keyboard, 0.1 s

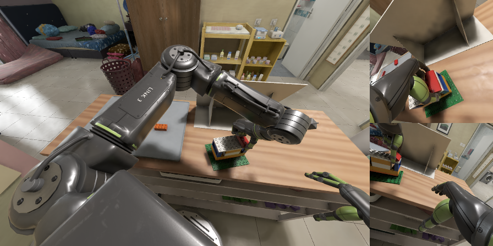R 404 437 98, -24 91 34, 24 -29 93, 96, tips 15 -12 123, 21 106 124, 4 106 125, -13 107 122, -28 104 102. L 229 409 291, -1 100 -1, 17 -1 -99, 39, tips 15 -9 124, 15 -81 125, 6 -45 63, -10 -43 56, -22 -42 51. Base. Head 33 47. Camera 509, 0 73 68, 100 0 0

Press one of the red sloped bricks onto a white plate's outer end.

L> r2 x13 thumb 0 9 0 index -1 -8 0
